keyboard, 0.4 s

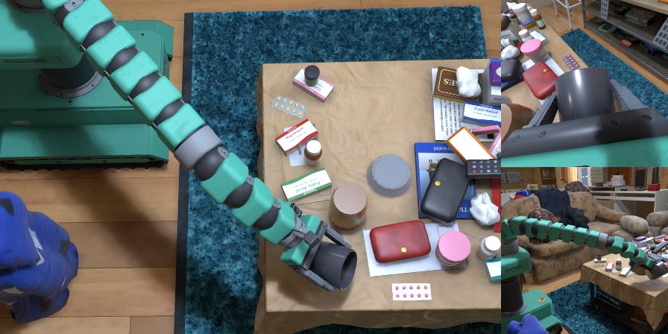R 136 1540 409, 72 58 -38, -42 -6 -90, 91. Camera 1633, -3 92 38, 100 3 0

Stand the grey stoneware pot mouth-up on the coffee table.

> a1 f14 s3 i2 e2 l1 x10
